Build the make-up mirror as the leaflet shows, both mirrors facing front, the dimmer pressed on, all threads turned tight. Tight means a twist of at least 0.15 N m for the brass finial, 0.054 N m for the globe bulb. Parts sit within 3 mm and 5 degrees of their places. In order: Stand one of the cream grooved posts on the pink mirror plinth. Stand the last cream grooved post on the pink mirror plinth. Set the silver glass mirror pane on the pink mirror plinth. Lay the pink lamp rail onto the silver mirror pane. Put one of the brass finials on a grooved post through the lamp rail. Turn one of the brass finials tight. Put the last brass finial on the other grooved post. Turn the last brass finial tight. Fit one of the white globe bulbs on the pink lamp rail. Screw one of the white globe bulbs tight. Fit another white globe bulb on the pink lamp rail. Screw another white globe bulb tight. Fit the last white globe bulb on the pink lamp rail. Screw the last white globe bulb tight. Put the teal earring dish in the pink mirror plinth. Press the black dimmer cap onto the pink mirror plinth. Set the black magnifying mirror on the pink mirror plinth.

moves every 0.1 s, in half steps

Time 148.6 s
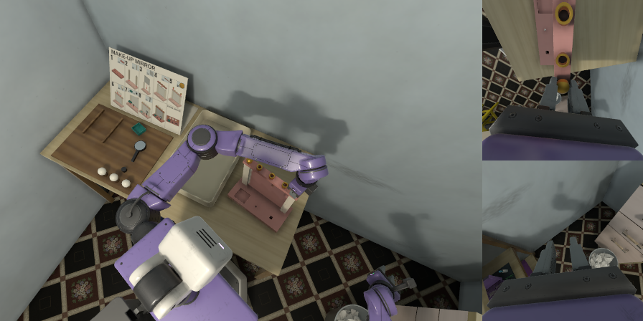C564 R643752268557571542559501419030e581692169 L558724332500600500578500562024e478676354

L500504500500634500500
L500504500500634500500
L500504500500634500500
L501504501500636500500
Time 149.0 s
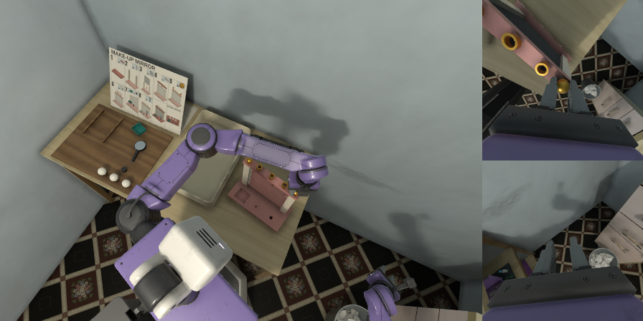C564 R643752268557571542559501419030e581692169 L558724332500600499599500486024e477673354

L501504501500636500500
L501504501500634500500
L500504500501634499500
L500504500501634499500
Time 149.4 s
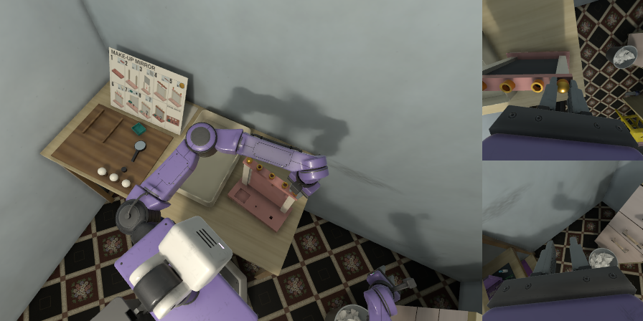C564 R643752268557571542559501419030e581692169 L559724332500600500558500419024e477670353

L500504500500636500500
L500504500500636500500
L499504501500634500500
L499504501500634500500
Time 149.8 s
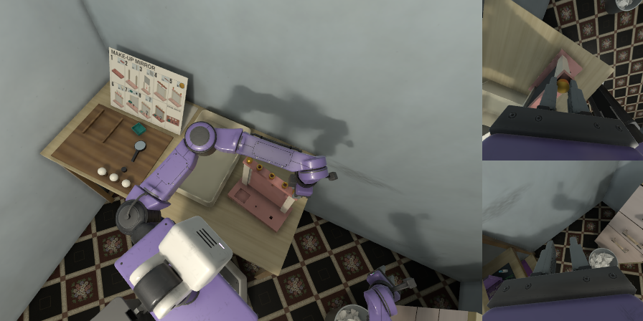C564 R643752268557571542559501419030e581692169 L558724332500600500481500402024e477668352

L499504501499634501500
L501504501500636500500
L501504501500634500500
L500504500500634500500
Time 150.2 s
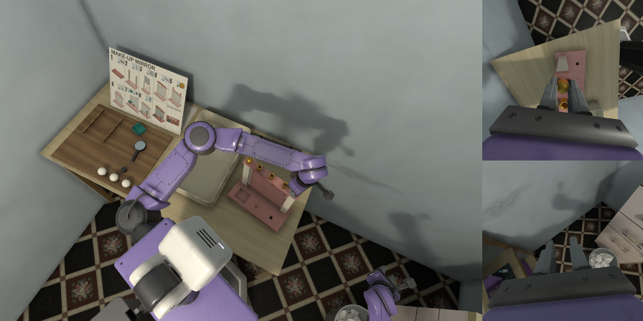C564 R643752268557571542559501419030e581692169 L558724332500600500422500438024e477666352

L500504500500634500500
L501504501500636500500
L501504501500636500500
L501504501500634500500
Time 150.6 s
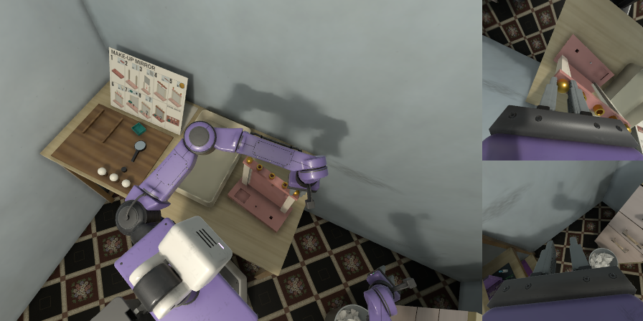C564 R643752268557571542559501419030e581692169 L558724332500600500403500524024e477665351

L501504501500634500500
L501504501500634500500
L501504501500628500500
L500504500500590500500
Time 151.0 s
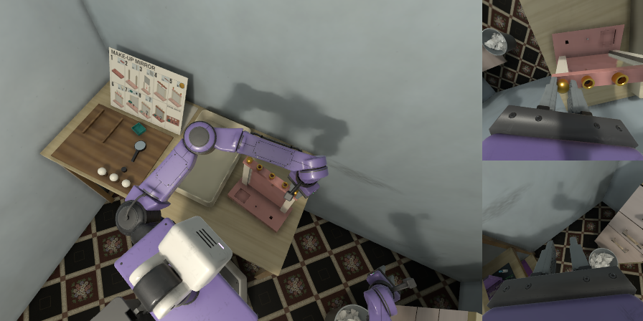C564 R643752268557571542559501419030e581692169 L558724332500600500448500585024e477664350

hold
L500504500500514500500
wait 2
L500500500
hold
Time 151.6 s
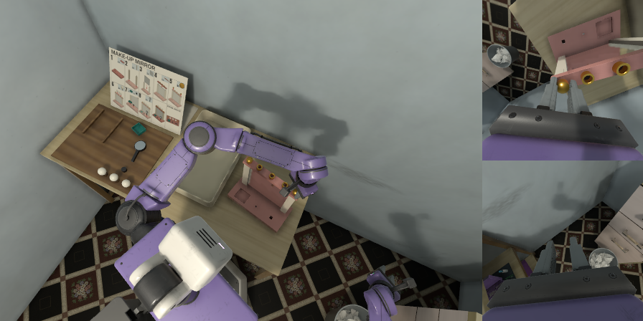C564 R643752268557571542559501419030e581692169 L558724332500600500458500591024e477664350

hold
hold
L500500500500500500510
L500500500500500500509
hold
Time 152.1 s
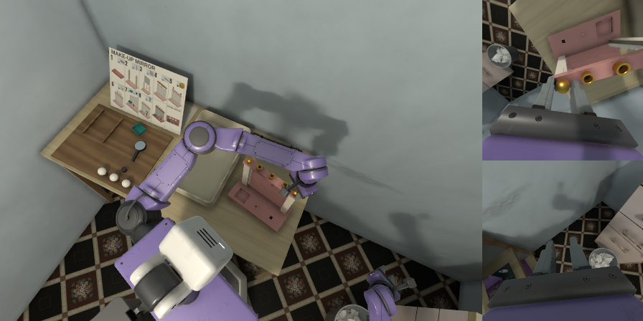C564 R643752268557571542559501419030e581692169 L558724332500600500458500591033e477664350

hold
L500500500500496500500
L500502500500464500500
L500502500500420500500
L500502500500386500500
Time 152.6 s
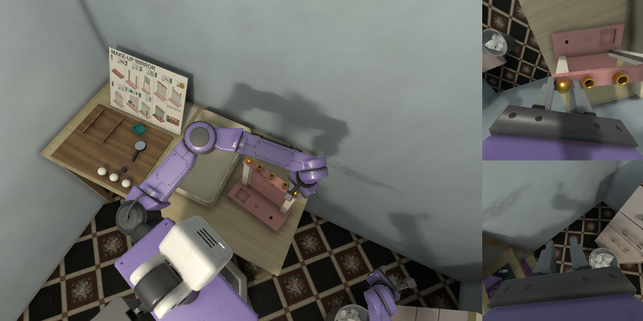C564 R643752268557571542559501419030e581692169 L559724332500600500434500575033e477664350

L499502501501372499500
L499500501501368499500
L500500500500366500500
L500500500500366500500
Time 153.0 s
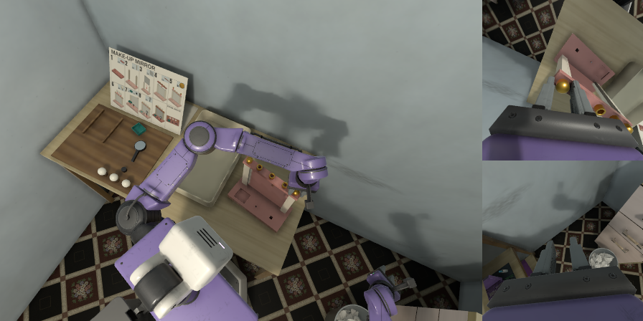C564 R643752268557571542559501419030e581692169 L559724332500600500400500505033e477665351

L500500500500366500500
L500500500500366500500
L500500500500366500500
L499500501500368500500
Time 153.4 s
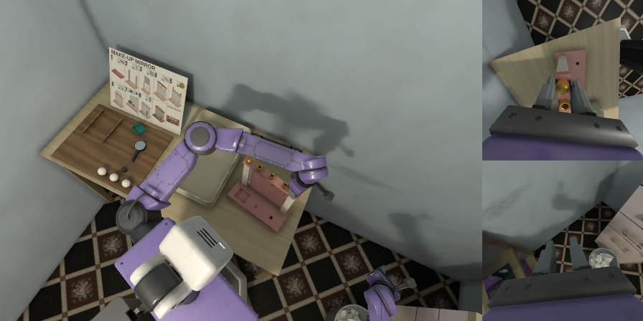C564 R643752268557571542559501419030e581692169 L559724332500600500421500439033e477666351

L499500501501368499500
L500500500501368499500
L500500500500366500500
L500500500500366500500
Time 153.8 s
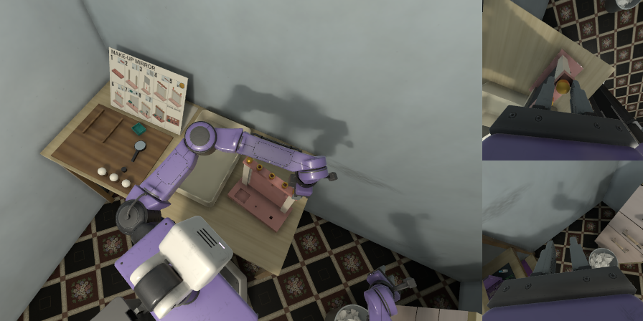C564 R643752268557571542559501419030e581692169 L559724332500600500500500400033e477667352

L500500500500366500500
L500500500500368500500
L499500499500368500500
L499500499500366500500
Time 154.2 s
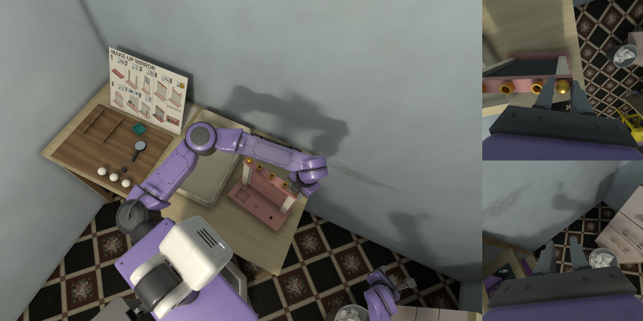C564 R643752268557571542559501419030e581692169 L559724332500600500572500431033e477669352

L499500499500366500500e503518506
L500500500500366500500
L500500500500370500500
L499500501501404501500
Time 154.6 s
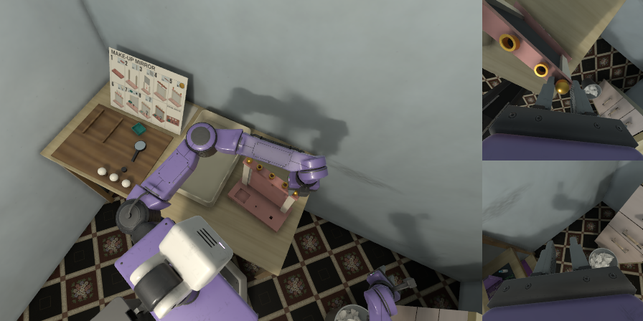C564 R643752268557571542559501419030e581692169 L559724332500600500600500504033e477672353

L500500500501448501500
L500500500
L500500500500498500486
hold
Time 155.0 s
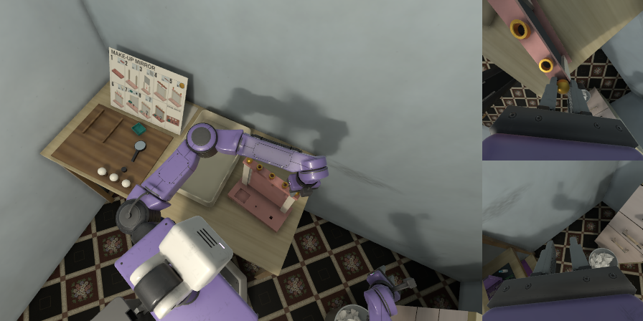C564 R643752268557571542559501419030e581692169 L559724332500600500598500518024e478672353

hold
hold
L500500500500502500493
L500500500500536500504
L500500500500582500500
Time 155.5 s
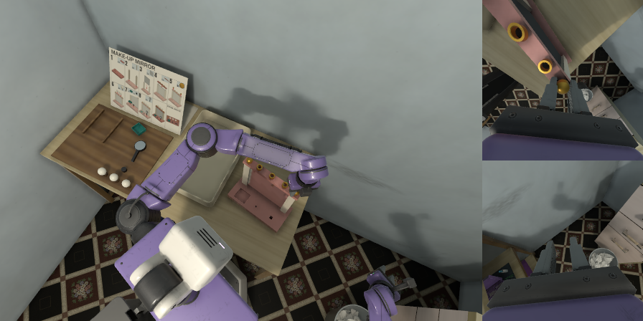C564 R643752268557571542559501419030e581692169 L559724332500600500600500507024e478672353

L500500500500620500500
L500500500500634500500
L500500500500636500500
L500500500500636500500
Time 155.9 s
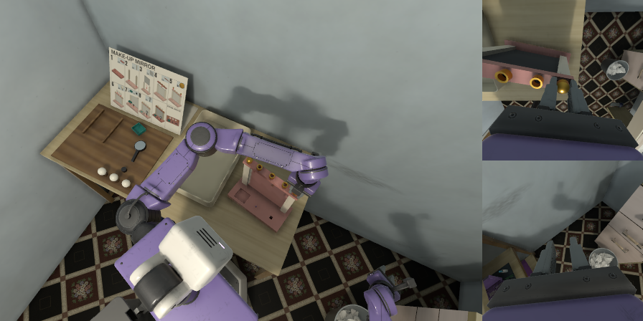C564 R643752268557571542559501419030e581692169 L559724332500600500575500433024e477670353

L500500500500636500500
L500500500500638500500
L500500500500638500500
L500500500500638500500
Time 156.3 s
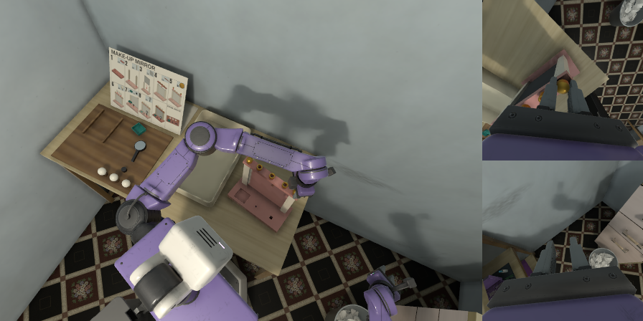C564 R643752268557571542559501419030e581692169 L559724332500600500501500400024e477668352

L500500500500636500500
L500500500500636500500
L500500500500636500500
L500500500500638500500
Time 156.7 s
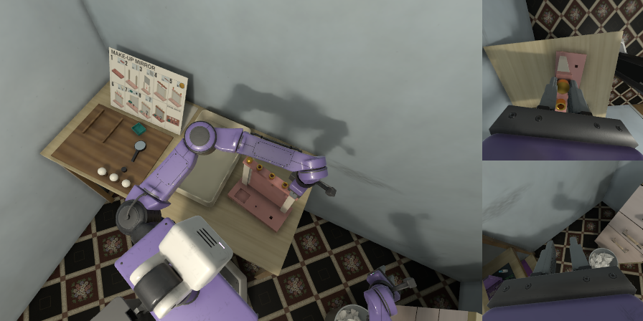C564 R643752268557571542559501419030e581692169 L559724332500600500427500432024e477666351

L500500500500638500500
L500500500500638500500
L500500500500636500500
L500500500500636500500
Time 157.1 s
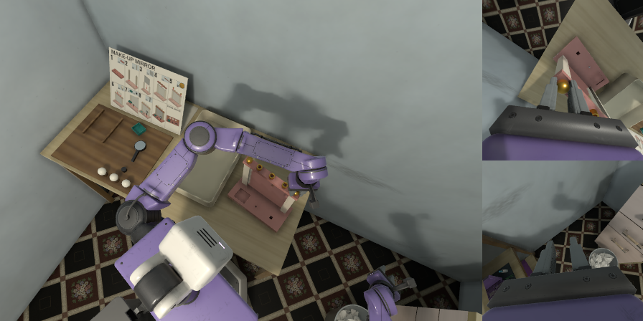C564 R643752268557571542559501419030e581692169 L558725332500600500400500509024e477665351

L500500500500636500500
L501500501500638500500
L501500501500638500500
L500500500500626500500e499486493
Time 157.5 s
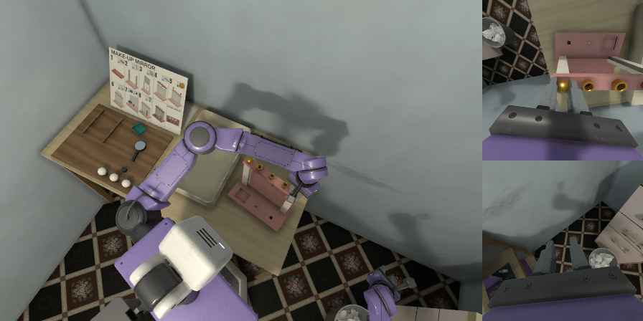C564 R643752268557571542559501419030e581692169 L559725332500600500440500580024e477664350

L500500500501586499500e497480491
hold
L500500500500512500500
hold
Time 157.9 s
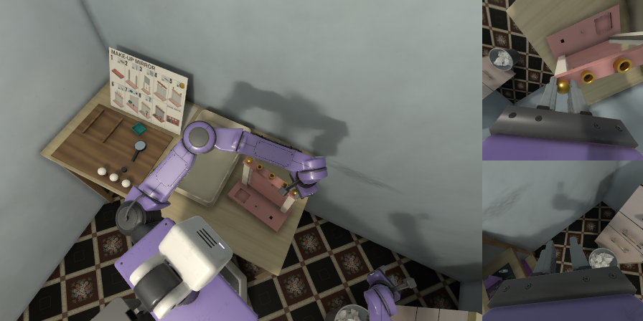C564 R643752268557571542559501419030e581692169 L559725332500600500464500593024e477661349

hold
L500500500500500500510
L500500500500500500509
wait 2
L499500501500496500500
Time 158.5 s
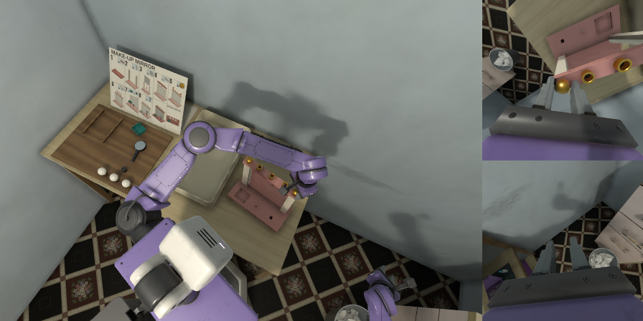C564 R643752268557571542559501419030e581692169 L559725332500600500464500593033e477661349

L499500501500462500500
L499500499500418500500
L499500499500382500500
L500500500500366500500
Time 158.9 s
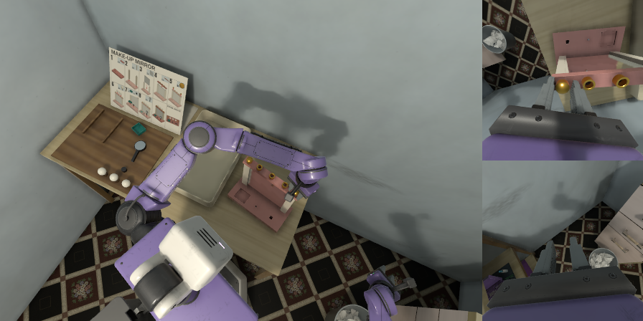C564 R643752268557571542559501419030e581692169 L558725332500600500431500572033e477661349

L500498500500364500500
L500498500500362500500
L500500500500362500500
L500500500500362500500
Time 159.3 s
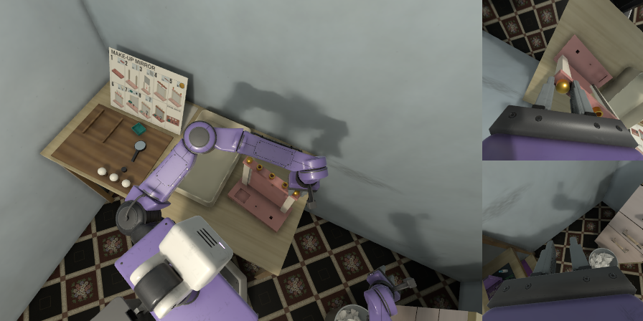C564 R643752268557571542559501419030e581692169 L559725332500600500400500497033e477662349

L500500500501364499500
L499500501501364499500
L499500501500364500500
L499500501500362500500
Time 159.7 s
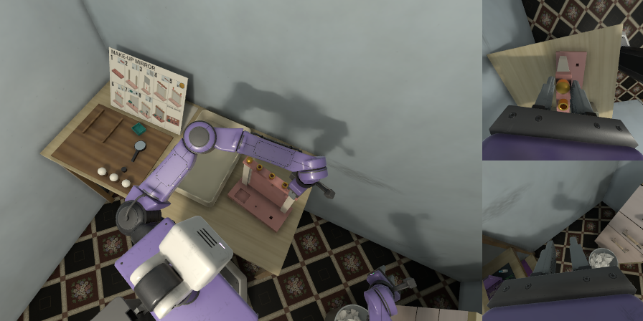C564 R643752268557571542559501419030e581692169 L558725332500600500435500424033e477662350

L500500500500362500500e499496499
L499500499501362499500
L499500499501364499500
L499500499500364500500
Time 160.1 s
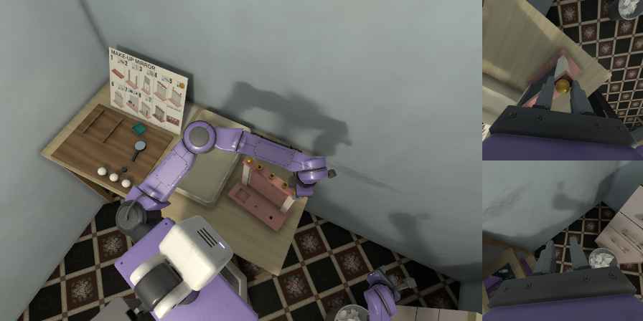C564 R643752268557571542559501419030e581692169 L558725332500600500512500401033e477662350

L500500500500362500500
L500500500500362500500
L500500500500362500500
L500500500500364500500
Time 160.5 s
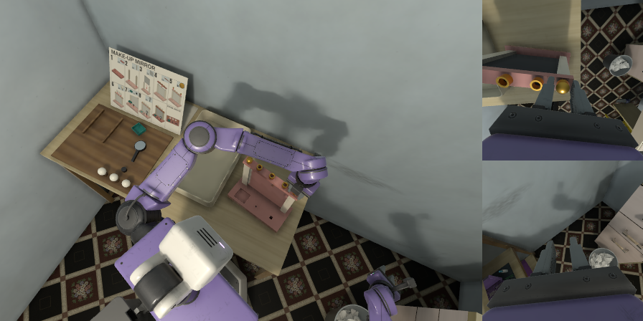C564 R643752268557571542559501419030e581692169 L558725332500600500582500443033e477663350

L500500500500364500500
L500500500500366500500
L500500500500400500500
L499498501500444500500
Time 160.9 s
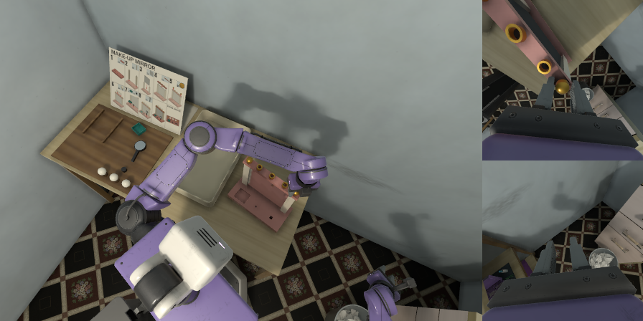C564 R643752268557571542559501419030e581692169 L559725332500600500598500517033e477664350

hold
L500500500500498500486
L500500500
hold
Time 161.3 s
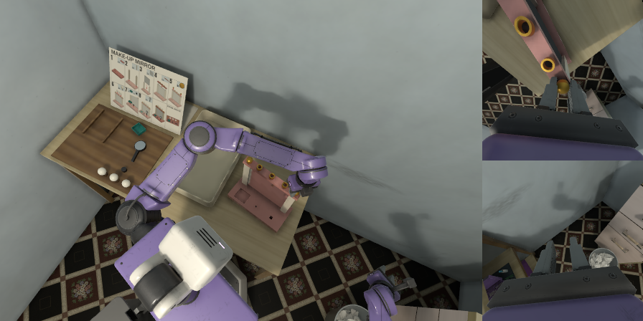C564 R643752268557571542559501419030e581692169 L558724332500600500597500525024e477664350

hold
L500500500500502500493
L500500500500534500504
L500500500500576500500
L500500500500610500500
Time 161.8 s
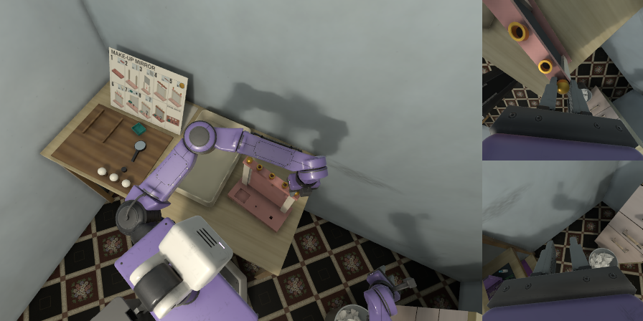C564 R643752268557571542559501419030e581692169 L558724332500600500599500515024e477663350

L500500500500622500500
L500500500500626500500
L500500500500626500500
L500500500500626500500
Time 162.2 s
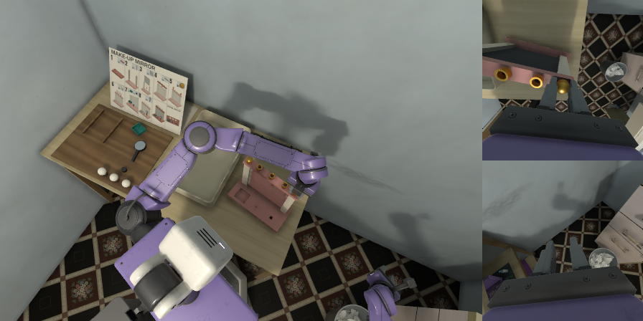C564 R643752268557571542559501419030e581692169 L559724332500600500583500445024e477663350

L500500500500626500500
L500500500500626500500
L500500500500626500500
L499500501500626500500
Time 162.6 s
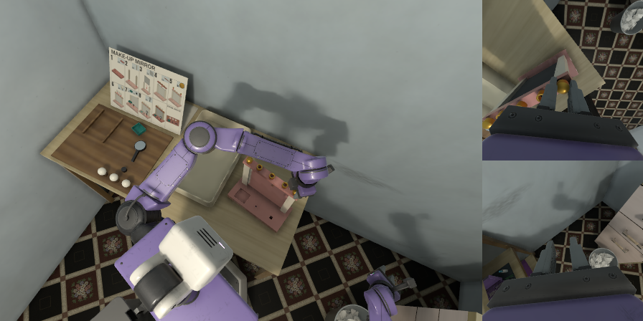C564 R643752268557571542559501419030e581692169 L559725332500600500512500401024e477662350

L499500501500628500500
L499500501500628500500
L500500500500626500500
L500500500500626500500
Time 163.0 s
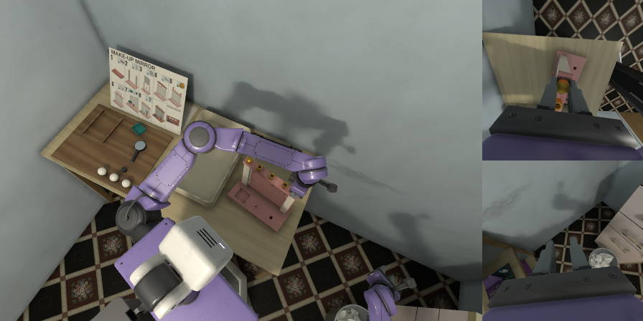C564 R643752268557571542559501419030e581692169 L558725332500600500439500421024e477662350

L500500500500626500500
L500500500500626500500
L500500500500626500500
L500500500500626500500
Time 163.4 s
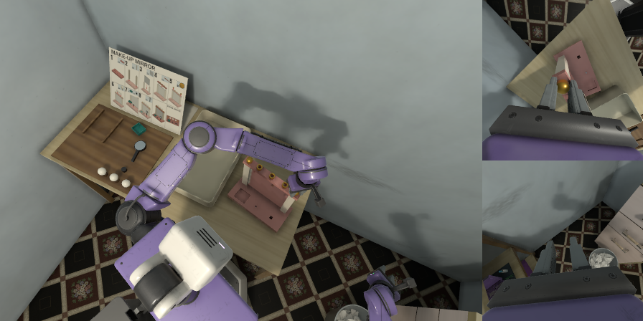C564 R643752268557571542559501419030e581692169 L558725332500600500401500485024e477662349

L500500500500626500500
L500500500500626500500
L500500500500626500500
L500500500500626500500
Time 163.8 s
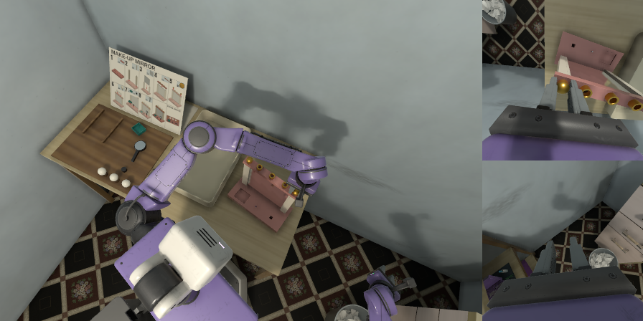C564 R643752268557571542559501419030e581692169 L558725332500600500418500558024e477661349

L499502499501624499500e499486493
L499502499501592499500
L499502499501550499500e499482490
hold
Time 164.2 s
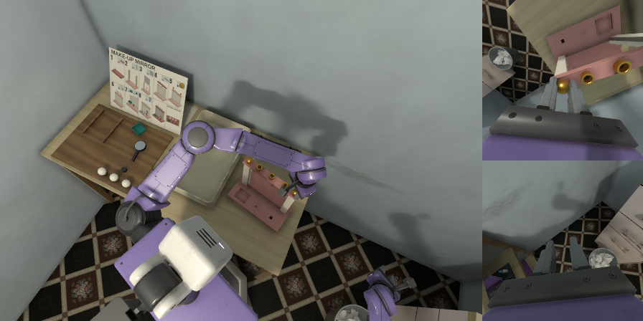C564 R643752268557571542559501419030e581692169 L558725332501600500464500593024e476659348

hold
hold
L500502500500500500510
L500502500500500500509
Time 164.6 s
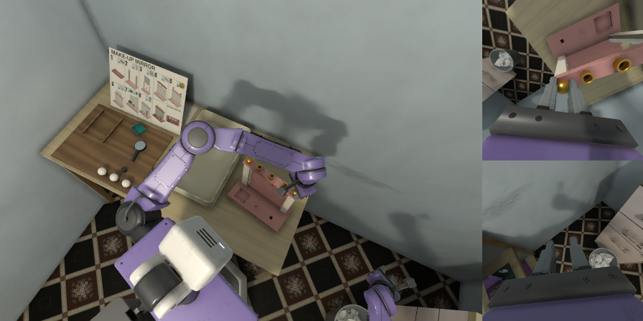C564 R643752268557571542559501419030e581692169 L558725332501600500465500594024e476658348

L501502501500496500500
L503498503499462501500
L501498501499418501500
L500498500500382500500
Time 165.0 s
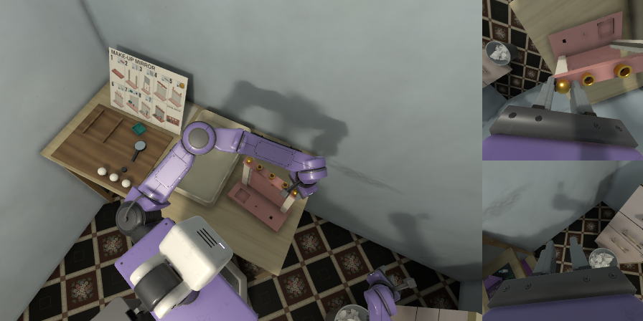C564 R643752268557571542559501419030e581692169 L559725332500600500448500585033e477659348

L500500500500366500500
L500500500500364500500
L499500501500362500500
L499500501500362500500
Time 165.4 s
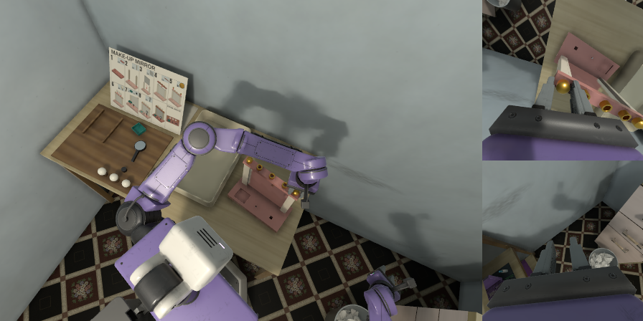C564 R643752268557571542559501419030e581692169 L559725332500600500405500530033e477659347

L500498500500362500500
L500498500500364500500
L499500499500364500500
L500500500501364499500
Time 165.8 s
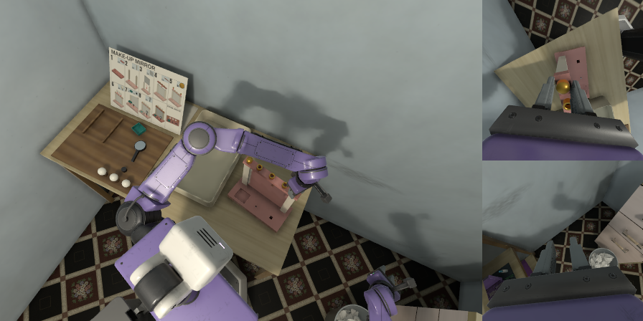C564 R643752268557571542559501419030e581692169 L559725332500600500414500450033e477659347

L500500500501362499500e499492496
L500500500501362499500
L500500500500362500500
L500500500500364500500
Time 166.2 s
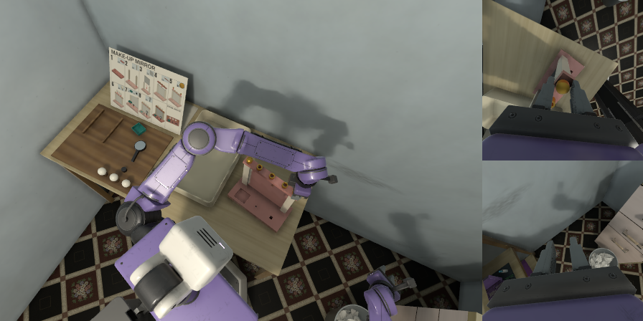C564 R643752268557571542559501419030e581692169 L559725332500600500490500401033e477658347

L500500500500364500500
L500500500500364500500
L500500500500362500500
L500498500500362500500
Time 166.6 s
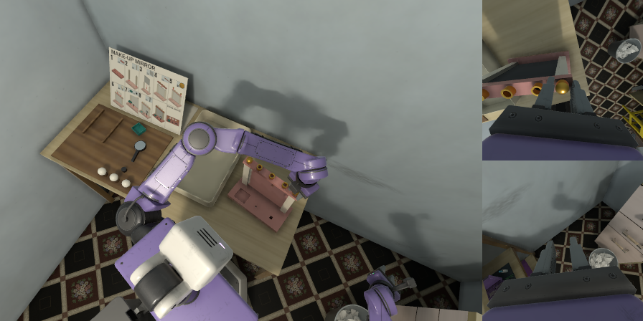C564 R643752268557571542559501419030e581692169 L559725332500600500567500425033e477658347

L499500501501362499500
L499500501501362499500e499490496
L497500500500366500500
L499500499500400500500
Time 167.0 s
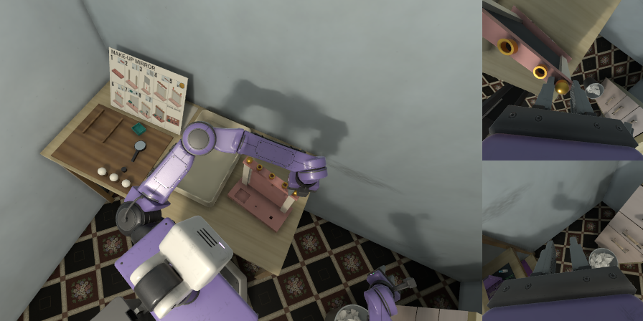C564 R643752268557571542559501419030e581692169 L559725332500600500599500489033e477656346

L499500499500446500500
hold
L500498500500498500485
hold
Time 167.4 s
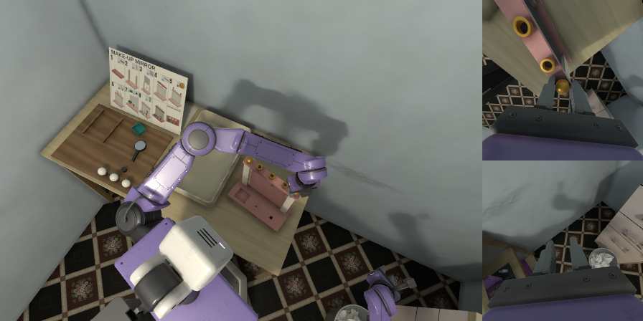C564 R643752268557571542559501419030e581692169 L558725332500600500597500523024e477656346

hold
hold
L500498500500504500493
L500498500500536500504
L500498500500576500500
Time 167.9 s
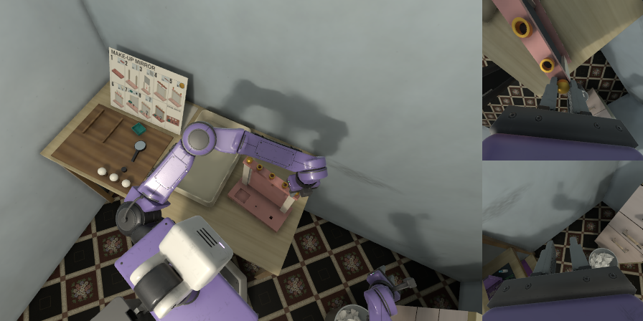C564 R643752268557571542559501419030e581692169 L558725332500600500598500518023e477656346

L500500500500610500500
L500500500500624500500
L500500500500628500500
L500500500500628500500
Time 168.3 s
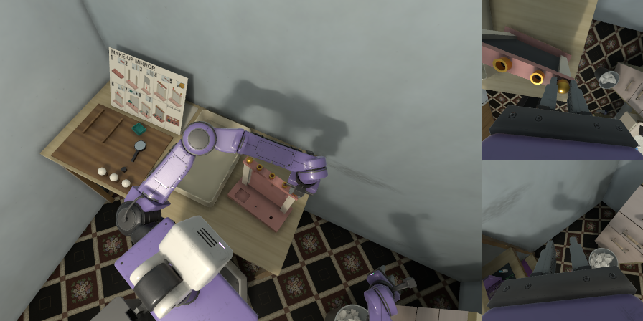C564 R643752268557571542559501419030e581692169 L559725332500600500587500450023e477657347

L500500500500628500500
L500498500500628500500
L500500500500630500500
L500500500500630500500
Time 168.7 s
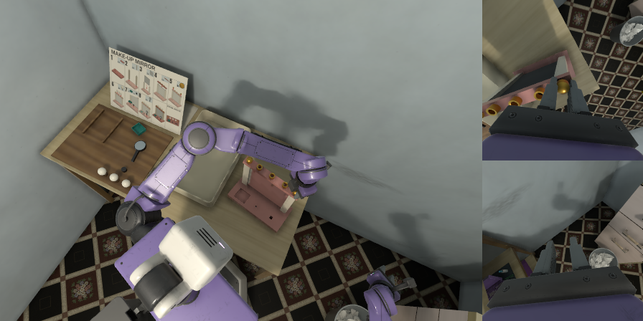C564 R643752268557571542559501419030e581692169 L559725332500600500536500407023e477658347

L500500500500628500500
L500498500500628500500
L500498500500628500500
L500498500501628499500
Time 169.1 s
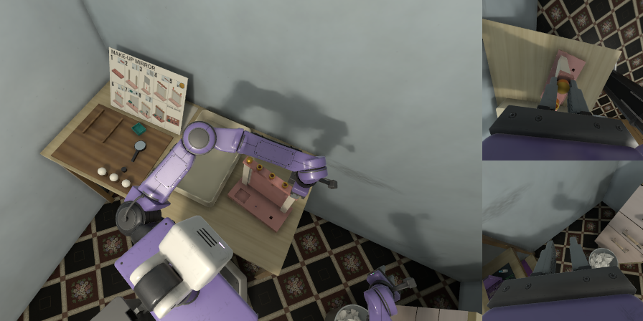C564 R643752268557571542559501419030e581692169 L559725332500600499451500413023e477659348

L500498500501628499500
L500498500501628499500
L500500500500628500500
L500500500500628500500
